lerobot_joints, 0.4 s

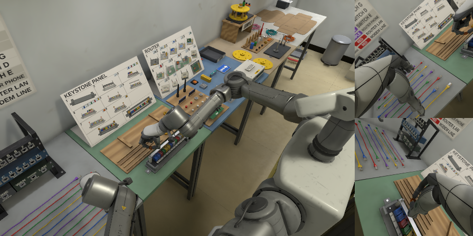R joints 73 30 -81 107 40 -66 69, 622 84 109, 0 0 -100, 85 53 0, 2, tips 18 38 122, 19 65 123, 7 48 72, -11 45 64. L joints 49 97 -62 130 59 -44 51, 562 397 191, -1 0 -100, -98 21 0, 104, tips 9 10 133, 25 -112 135, 6 -113 135, -11 -113 131. Torso joints 765. Base. Camera 122 562 995, 43 -57 -71, -77 -64 5
{"right_j1.pos": 72.9, "right_j2.pos": 30.3, "right_j3.pos": -81.0, "right_j4.pos": 106.5, "right_j5.pos": 40.3, "right_j6.pos": -65.5, "right_j7.pos": 69.2, "right_grip.pos": 2, "right_thumb_x.pos": 17.6, "right_thumb_y.pos": 38.2, "right_thumb_z.pos": 122.2, "right_index_x.pos": 18.9, "right_index_y.pos": 65.4, "right_index_z.pos": 123.5, "right_middle_x.pos": 6.7, "right_middle_y.pos": 48.1, "right_middle_z.pos": 72.2, "right_ring_x.pos": -10.7, "right_ring_y.pos": 44.6, "right_ring_z.pos": 63.5, "left_j1.pos": 49.2, "left_j2.pos": 96.8, "left_j3.pos": -62.1, "left_j4.pos": 129.6, "left_j5.pos": 59.4, "left_j6.pos": -44.2, "left_j7.pos": 50.8, "left_grip.pos": 100, "left_thumb_x.pos": 8.8, "left_thumb_y.pos": 10.0, "left_thumb_z.pos": 133.1, "left_index_x.pos": 24.9, "left_index_y.pos": -112.4, "left_index_z.pos": 134.9, "left_middle_x.pos": 6.5, "left_middle_y.pos": -112.6, "left_middle_z.pos": 135.3, "left_ring_x.pos": -11.4, "left_ring_y.pos": -113.2, "left_ring_z.pos": 131.3, "t1.pos": 764.9, "forward.pos": 0.0, "left.pos": 0.0, "turn_left.pos": 0.0}

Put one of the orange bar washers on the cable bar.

{"right_j1.pos": 72.4, "right_j2.pos": 26.9, "right_j3.pos": -80.7, "right_j4.pos": 106.5, "right_j5.pos": 36.6, "right_j6.pos": -74.6, "right_j7.pos": 80.2, "right_grip.pos": 0, "right_thumb_x.pos": 17.6, "right_thumb_y.pos": 42.1, "right_thumb_z.pos": 121.1, "right_index_x.pos": 18.9, "right_index_y.pos": 62.4, "right_index_z.pos": 121.7, "right_middle_x.pos": 6.7, "right_middle_y.pos": 48.1, "right_middle_z.pos": 72.1, "right_ring_x.pos": -10.7, "right_ring_y.pos": 44.6, "right_ring_z.pos": 63.4, "left_j1.pos": 49.1, "left_j2.pos": 96.8, "left_j3.pos": -62.1, "left_j4.pos": 129.6, "left_j5.pos": 59.2, "left_j6.pos": -44.2, "left_j7.pos": 50.8, "left_grip.pos": 100, "left_thumb_x.pos": 8.8, "left_thumb_y.pos": 9.9, "left_thumb_z.pos": 133.1, "left_index_x.pos": 24.9, "left_index_y.pos": -112.5, "left_index_z.pos": 134.8, "left_middle_x.pos": 6.5, "left_middle_y.pos": -112.6, "left_middle_z.pos": 135.3, "left_ring_x.pos": -11.4, "left_ring_y.pos": -113.2, "left_ring_z.pos": 131.3, "t1.pos": 765.5, "forward.pos": 0.1, "left.pos": 0.0, "turn_left.pos": 0.0}
